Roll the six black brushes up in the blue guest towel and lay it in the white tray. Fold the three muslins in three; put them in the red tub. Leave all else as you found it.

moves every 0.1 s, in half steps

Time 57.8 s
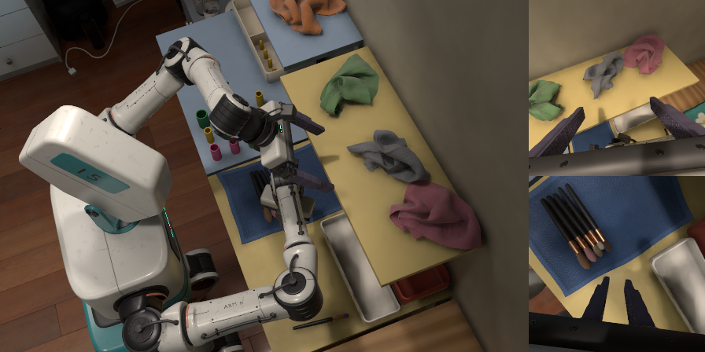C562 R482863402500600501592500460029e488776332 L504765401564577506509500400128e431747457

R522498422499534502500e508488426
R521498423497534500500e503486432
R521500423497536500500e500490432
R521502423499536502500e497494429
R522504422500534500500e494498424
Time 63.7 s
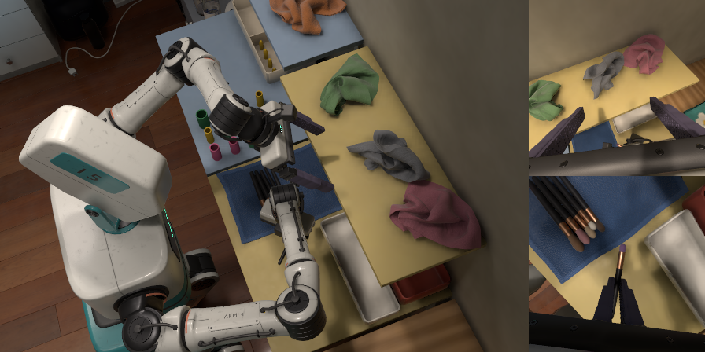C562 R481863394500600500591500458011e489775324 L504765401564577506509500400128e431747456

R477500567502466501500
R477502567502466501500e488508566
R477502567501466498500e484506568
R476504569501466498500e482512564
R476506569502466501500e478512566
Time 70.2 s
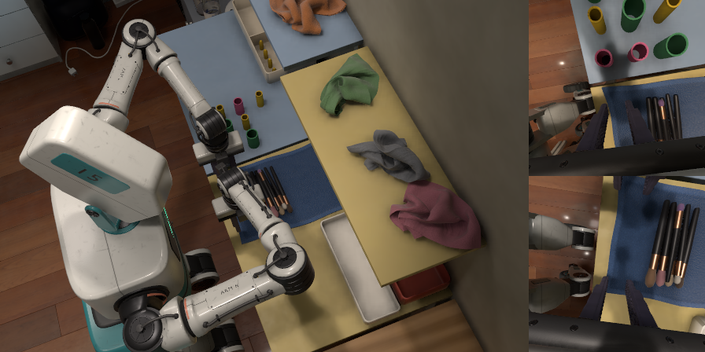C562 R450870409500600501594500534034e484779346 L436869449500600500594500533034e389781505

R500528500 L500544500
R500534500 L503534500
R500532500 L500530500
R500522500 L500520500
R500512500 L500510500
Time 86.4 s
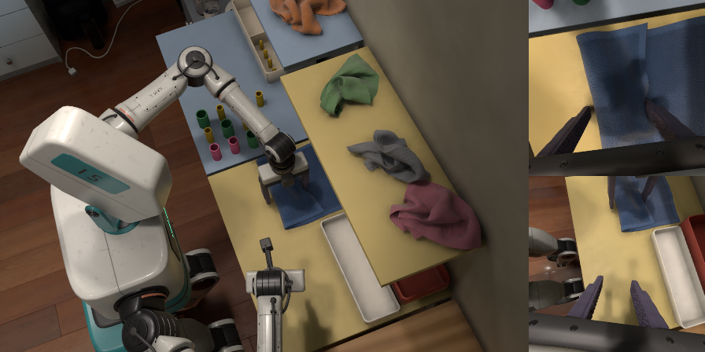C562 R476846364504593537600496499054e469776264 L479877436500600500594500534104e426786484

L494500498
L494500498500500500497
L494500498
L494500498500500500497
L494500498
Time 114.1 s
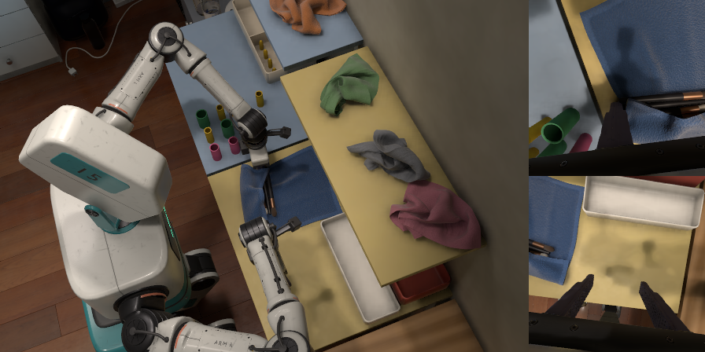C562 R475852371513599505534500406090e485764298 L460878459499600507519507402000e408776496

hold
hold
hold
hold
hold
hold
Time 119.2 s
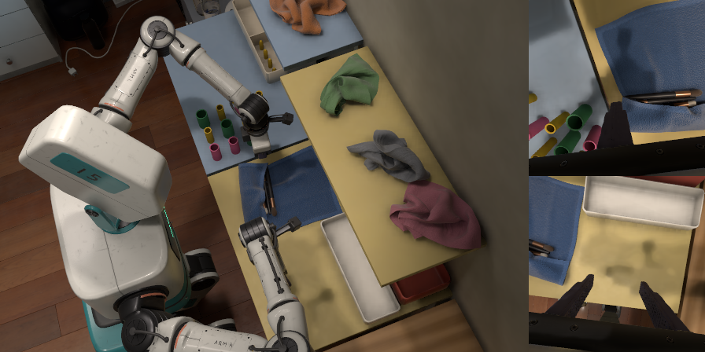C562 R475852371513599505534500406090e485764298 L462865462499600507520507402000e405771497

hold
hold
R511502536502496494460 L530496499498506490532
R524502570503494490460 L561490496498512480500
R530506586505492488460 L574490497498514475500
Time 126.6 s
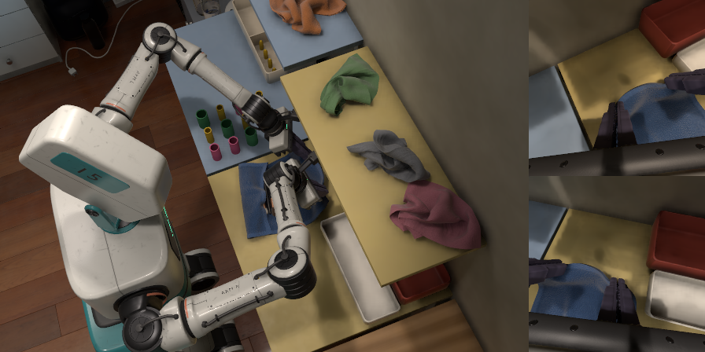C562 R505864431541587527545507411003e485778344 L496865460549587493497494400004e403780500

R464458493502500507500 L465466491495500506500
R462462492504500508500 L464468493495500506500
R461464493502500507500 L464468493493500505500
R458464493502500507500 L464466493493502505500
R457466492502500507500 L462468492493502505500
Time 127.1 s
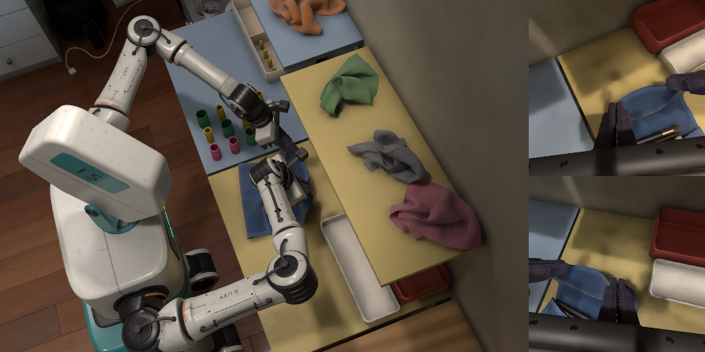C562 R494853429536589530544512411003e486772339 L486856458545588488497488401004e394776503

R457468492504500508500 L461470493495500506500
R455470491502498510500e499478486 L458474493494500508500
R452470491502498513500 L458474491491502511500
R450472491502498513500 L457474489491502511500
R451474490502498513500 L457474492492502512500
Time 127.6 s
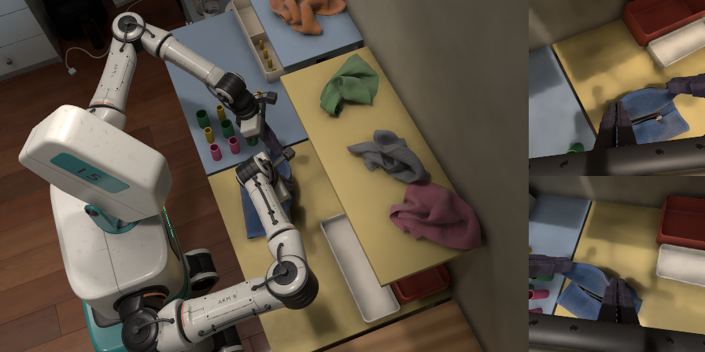C562 R481845426527591532544518412003e486767335 L474848455538591482497482402004e385774505

R450476491504498514500 L454478492492502512500
R448482490503498515500 L452482491492504512500e475492502
R444490489501498517500 L449490489491504513500
R442496490501496517500e502500491 L449496489490504515500
R441504489500496518500 L448502490490504518500
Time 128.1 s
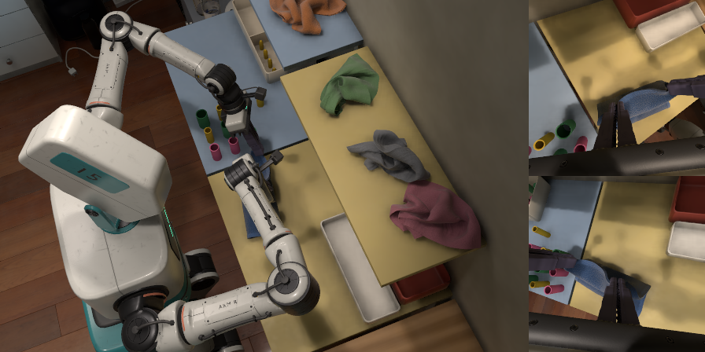C562 R466841423513593535543526414003e486766332 L461845453526593474497474404004e378774506

R441506489500494518500 L445506490492504519500
R441512489502494520500 L447510489492506519500
R445514490500496518500 L452510491491506516500
R468510494500498513500 L471506494
R490502499
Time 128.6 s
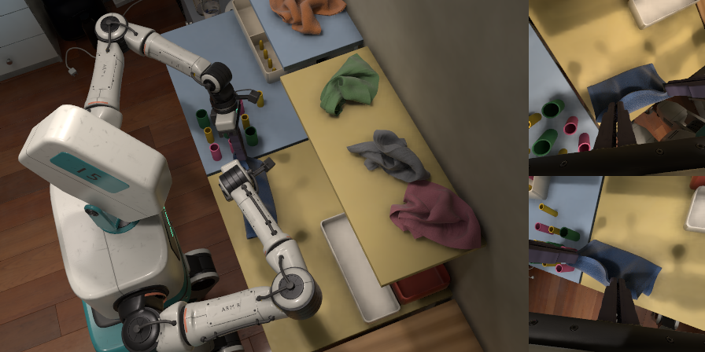C562 R454844421498594535542532415003e488771330 L450847450514594467497467405004e374776506

hold
R500500500 L502500501499500502500
hold
L500500500
hold
hold
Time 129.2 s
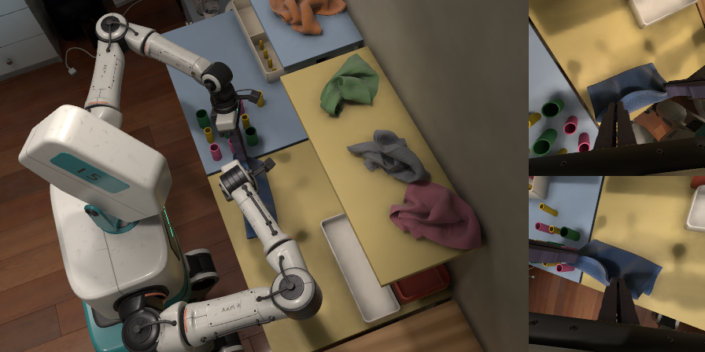C562 R454844421498594535542532415003e488771330 L450847451513594467497467406004e374776506

R490504499499498504500 L491504498499502504500
R479506497498496509500 L480506496499504510500
R474508496498496512500 L475508495498504512500
R475508495497496513500 L475506495498504512500
R475508495495496512500 L475506495498504512500
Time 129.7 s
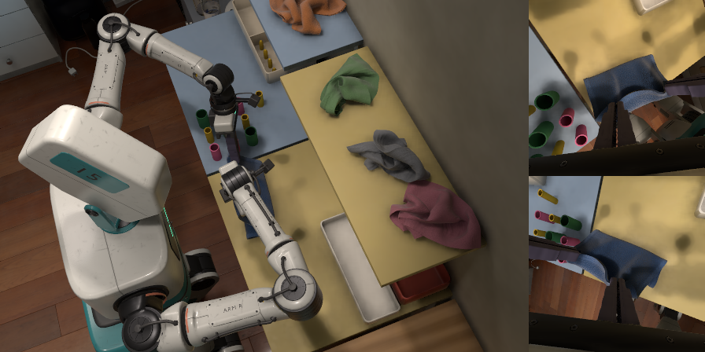C562 R448846420488594532542534416003e488774331 L444848449504594466497466406004e375776506

R477506496497496510500e500504503 L478506495498504512500
R486504498 L487504497
L496502499500502503500
hold
hold
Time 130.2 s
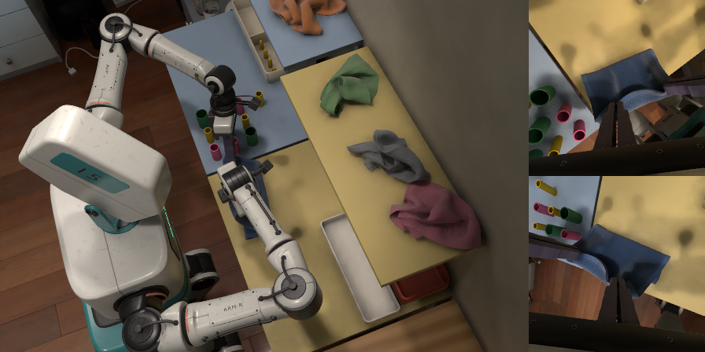C562 R446846420485594531542534416003e488774331 L442849449499594466497466406004e376776506

hold
hold
hold
hold
hold
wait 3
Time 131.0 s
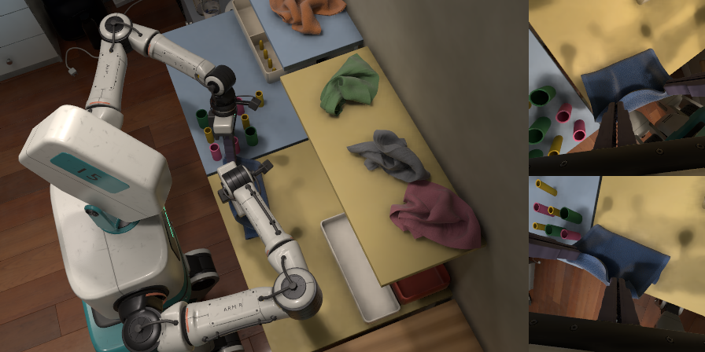C562 R446846420485594531542534416003e488774331 L442849449499594466497466406004e376776506

hold
hold
hold
hold
hold
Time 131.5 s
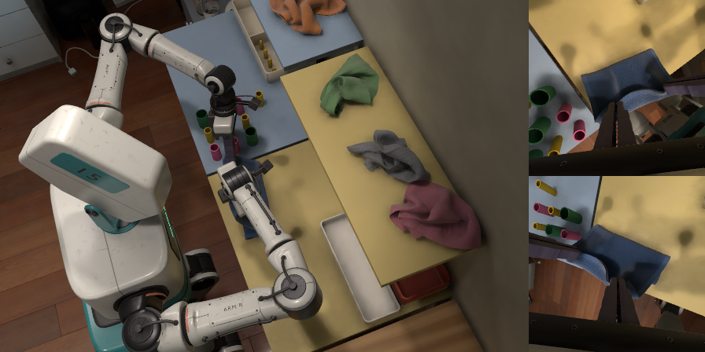C562 R446846420485594531542534416003e488774331 L442849449499594466497466406004e376776506

hold
hold
hold
hold
hold
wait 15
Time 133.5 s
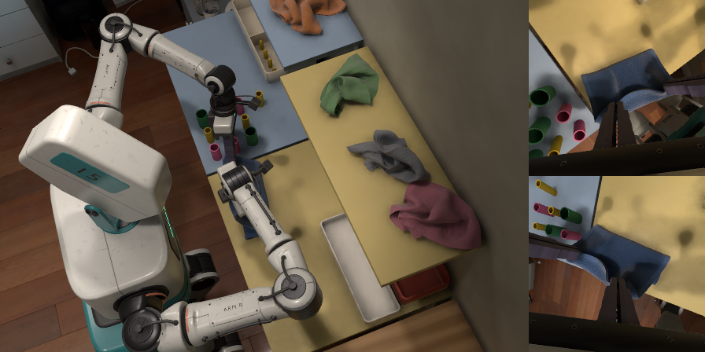C562 R446846420485594531542534416003e488774331 L442849449499594466497466406004e376776506

hold
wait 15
R496496499499498502500 L496496499499500502500
R488492498497498503500 L488492498
R486492498499500504500 L486492498499502504500
R486492498499500504500 L487492497
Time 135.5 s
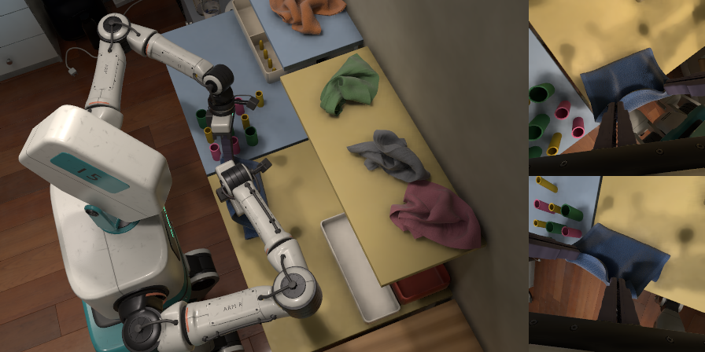C562 R444845419483594530542534416003e488774332 L440848449497594465497465406004e375776506

R488490498499498504500 L490490497499502504500
R488490498 L487490497502500504500e498490499
R487492497497498503500 L486492498502500504500e498492499
R487492497 L487492497499502504500e498492499
R488492498499500504500 L487492497e496496499
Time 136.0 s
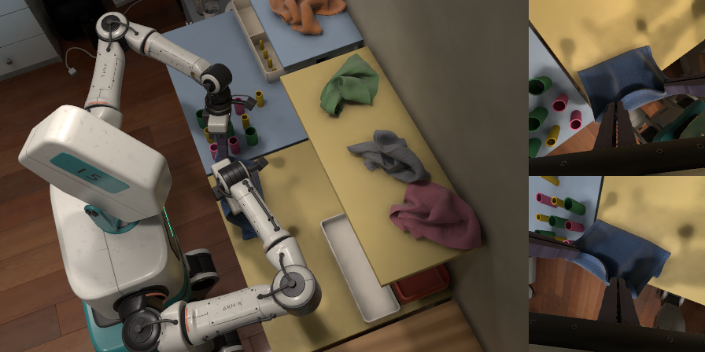C562 R440843419480594528542534416003e488773333 L437846448494594466497466406004e375774506

R487492497499500504500 L488492498499502504500e497498500
R491494498 L491494498
hold
hold
hold
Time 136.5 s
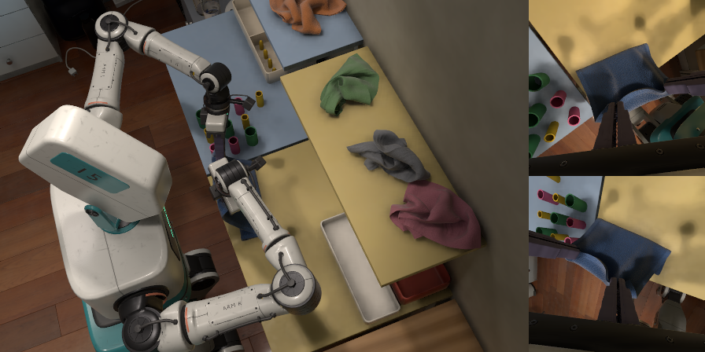C562 R439842418479594527542534416003e487773333 L435844447492594466497465406004e375774506

hold
hold
hold
hold
hold
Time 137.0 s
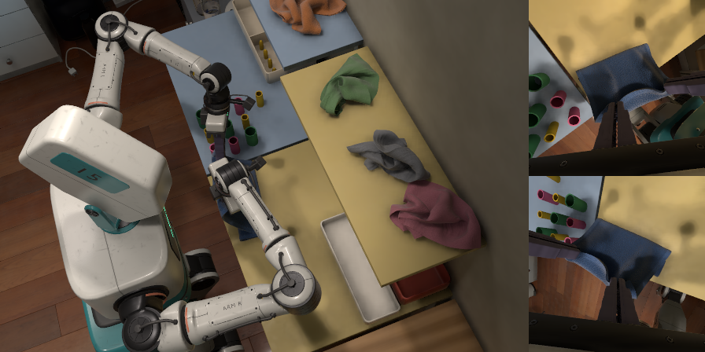C562 R439842418479594527542534416003e487773333 L435844447492594466497465406004e375774506

hold
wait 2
R529498506504502493500 L529498506502496491500
R558496510506504484500 L555498513503494484500
R569494511506506481500 L565500513503494481500
R568496513506506481500 L565500513503494479500
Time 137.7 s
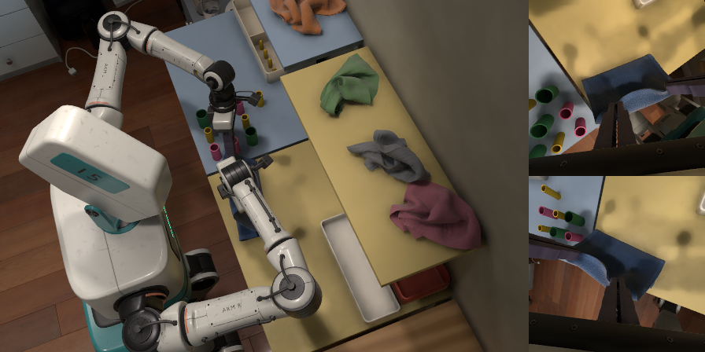C562 R448841420488594531543533416003e488771331 L444844449501595467497467406004e377774506

R568498513504506480500 L563500512503492479500
R569502511504508480500e496482499 L563500512504492480500
R569506511503506479500 L563504512507494480500
R568510513499506476500 L561510512510496479500
R565516513498506477500 L559516511510496479500e520494496
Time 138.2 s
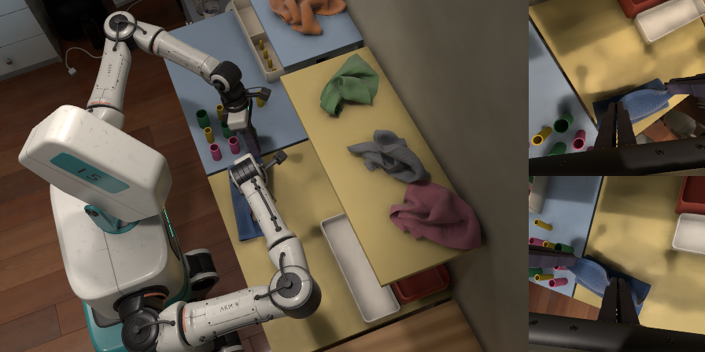C562 R465842423506594533544528414003e487768331 L460845452519594472497472404004e381774505

R565520513498504477500 L558520512510494479500
R563522512498504477500 L558522512512494479500
R562524511498504477500 L556524511511496481500
R559528511497504482500e496502520 L555526510510498485500
R558530512499502486500 L552528510509498487500
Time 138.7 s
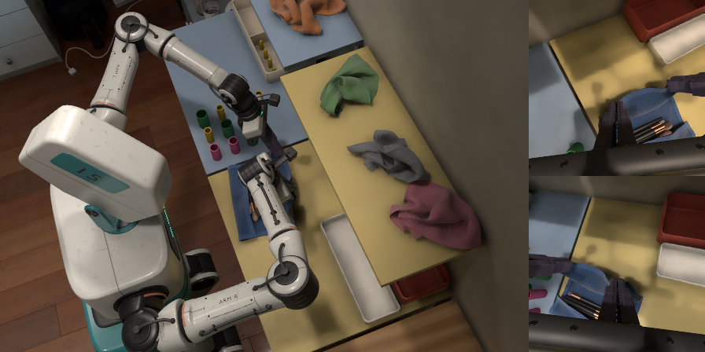C562 R484848427528591530544516412003e486769336 L477852456538591483497483401004e388774504

R553534511498502487500 L548530509509498489500
R550538509498502487500 L545534509509498489500
R549540510498500487500 L545536509509500489500
R548540509498500487500 L543536508508500491500
R548542509496502489500e495520525 L543536511508498491500
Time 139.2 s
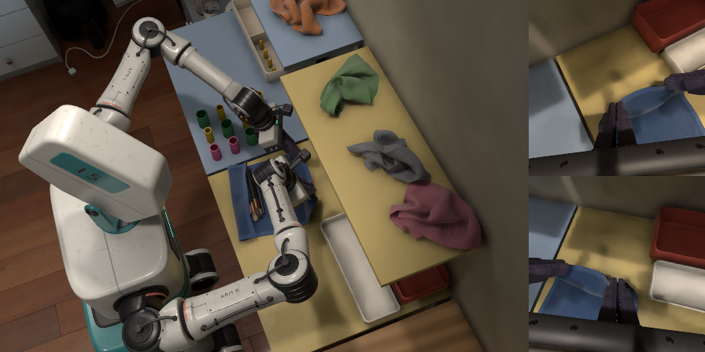C562 R498859430538588528545509411003e486775341 L490861458546588490497491400004e398777501

R546544508496502489500 L543538511508498491500e534512487
R543544508495500490500 L541538511508500494500
R542546507494500495500 L538538511508500496500
R540548505495500496500 L538542511508500499500
R535544506495500496500 L535540511
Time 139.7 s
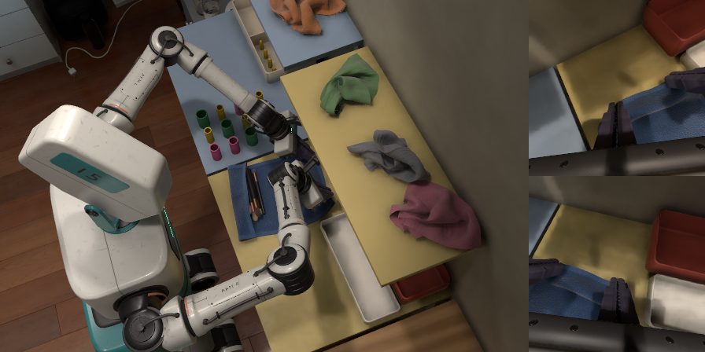C562 R510871432544587524545502411003e484783347 L501872461550587497497498400004e408782497

R521528503 L522524508503500500500
hold
L500500500
L498500499503500500500
hold
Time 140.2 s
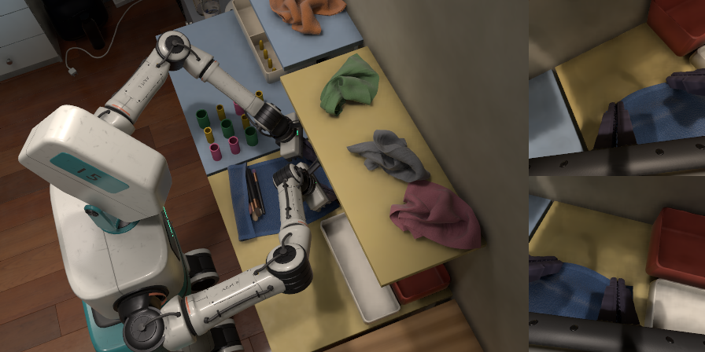C562 R513875432545586523545500411003e484786348 L504875462550587498497500400004e411783496

L500500500
R501500498500500500527 L502500501500500500526
hold
R500500500 L500500500
hold
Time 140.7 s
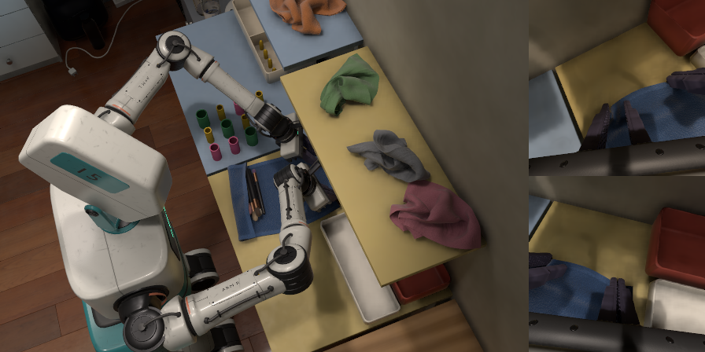C562 R513875432545586523545500411005e484786348 L504875462550587499497500400030e411783496

hold
hold
hold
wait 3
L479472500499500502540
L456444497499498504540
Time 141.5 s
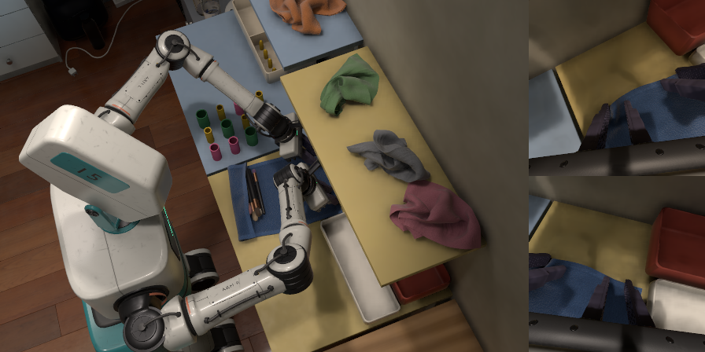C562 R513875432545587523545500411030e484786348 L502873462549587498497500400030e409782497

L442438482500494513540
L438448468499492523540
L434458460499492526533e503456490
L428464458501492527500
L424472457501492527500
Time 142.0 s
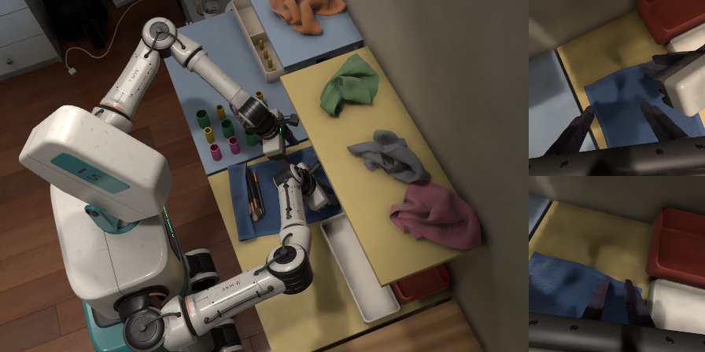C562 R513875432545587523545500411030e484786348 L485859454534594501504500400090e406771497

L423480455499492526500
L418490457498492524500
L417498458496492520500e498482496
L417502461497492516500e497486497
L417504461497492516500
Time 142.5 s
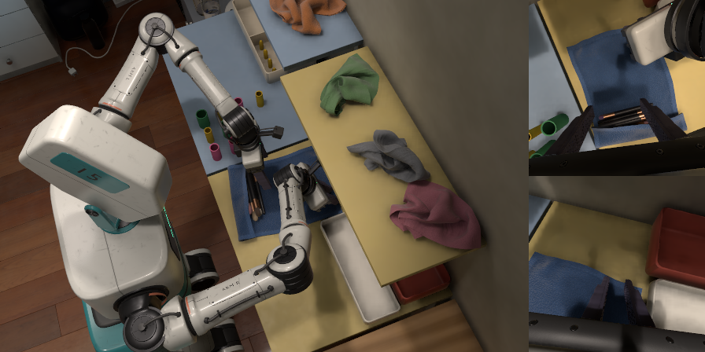C562 R513875432545586523545500411030e484786348 L463857443515599501512499401090e406766495

L417508461499494517500
L419512463497494516500
L419516463498492514500
L425516465498492514500e511496493
L454510480
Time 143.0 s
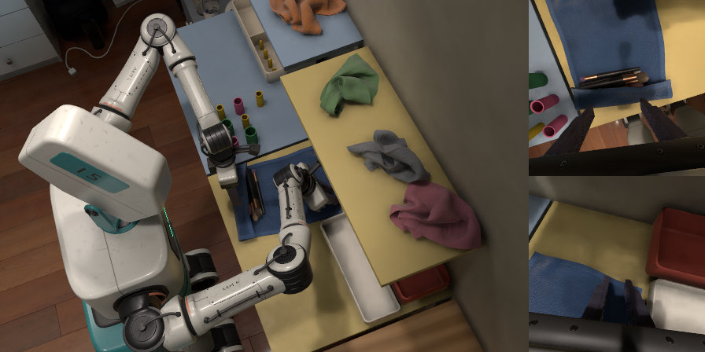C562 R513875432545586523545500411030e484786348 L441860433501600500519500402090e407766495

L485504493
hold
hold
L488512498
L474524496
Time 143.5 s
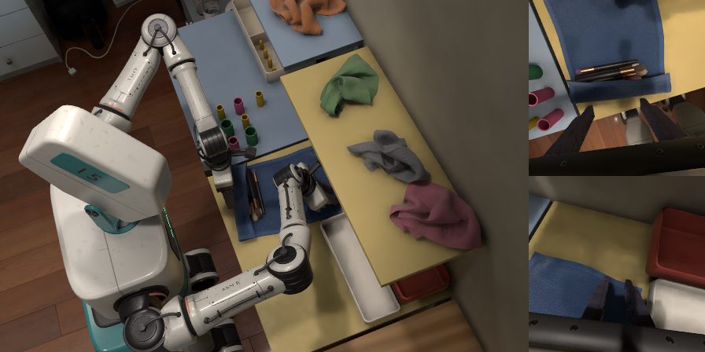C562 R513875432545586523545500411030e484786348 L438861431500600500519500402090e408767495

L473532495
L480536496
L488540498
L496542499
L500544500
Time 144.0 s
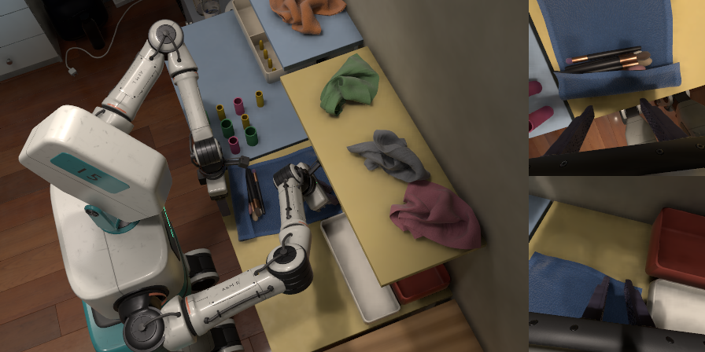C562 R513875432545586523545500411030e484786348 L433872431500600500519500402090e410773495

L503540500
L503524500
L500508500
hold
hold
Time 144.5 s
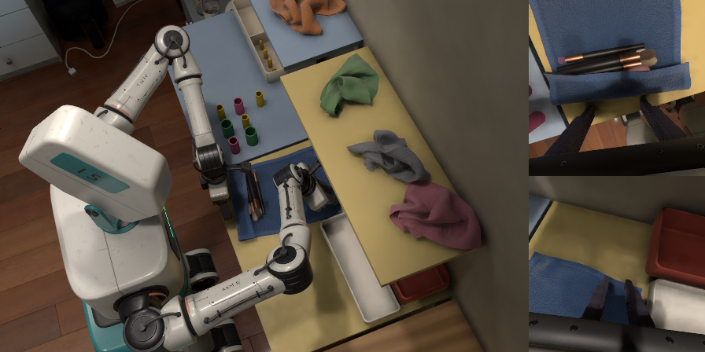C562 R513875432545586523545500411030e484786348 L434877431500600500519500402090e412776494

L506498502
L513496503
L514494502
L513492500
L512492502
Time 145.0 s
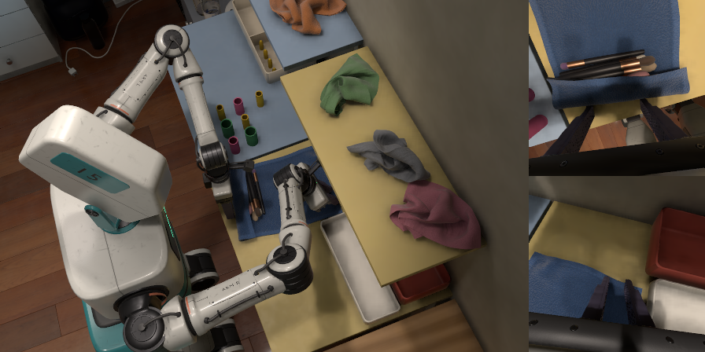C562 R513875432545586523545500411030e484786348 L436876431500600500519500402090e412775494

L510490503
L509488502
L509488502e498486499
L510490503
L510490503
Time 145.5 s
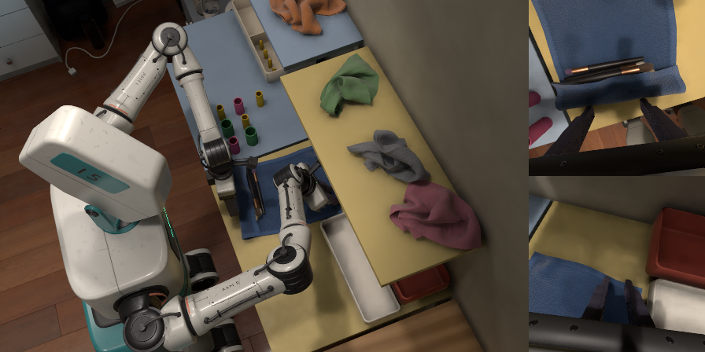C562 R513875432545586523545500411030e484786348 L439873432500600500519500402090e412773494

L510490501
L510490501
L512490502
L510490503
L512494502
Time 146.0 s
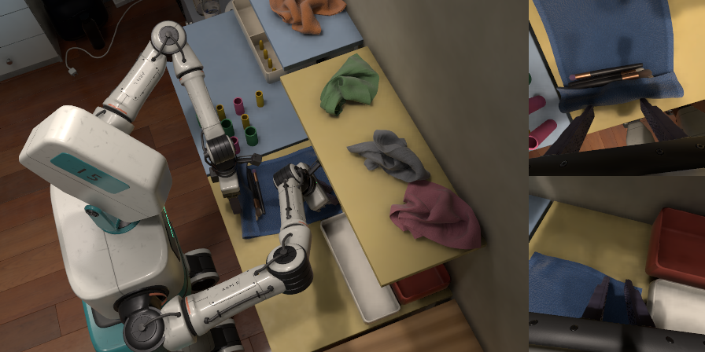C562 R513875432545586523545500411030e484786348 L442870432500600500519500402090e412772494

L513496503
L514496502
L514496502
L514496502
L513498503
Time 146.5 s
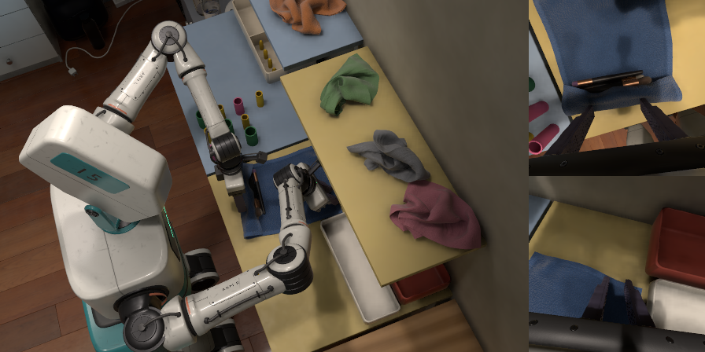C562 R513875432545586523545500411030e484786348 L445869433500600500519500402090e412771493

hold
hold
L500500500
hold
hold
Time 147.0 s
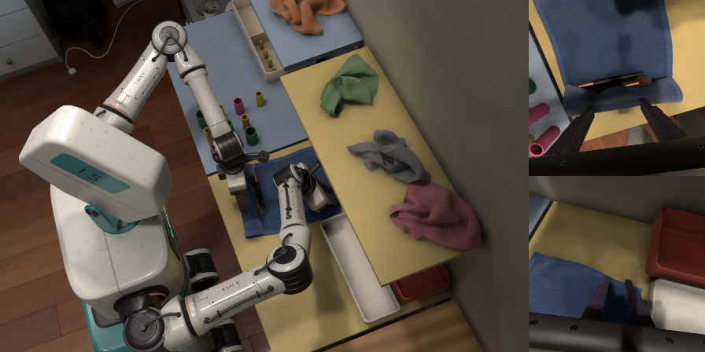C562 R513875432545586523545500411030e484786348 L446869433500600500519500402090e412771493

hold
hold
hold
hold
hold
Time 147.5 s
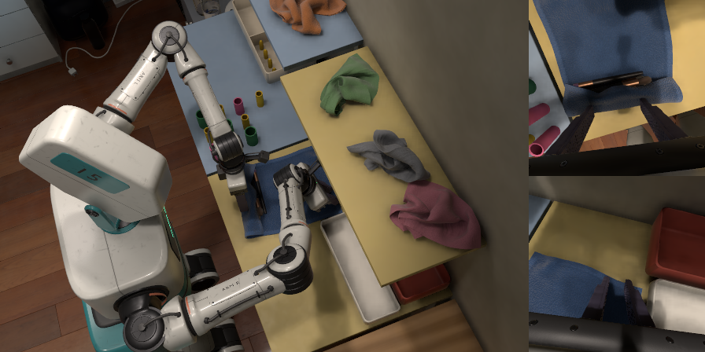C562 R513875432545586523545500411030e484786348 L446869433500600500519500402090e412771493

hold
hold
hold
hold
hold
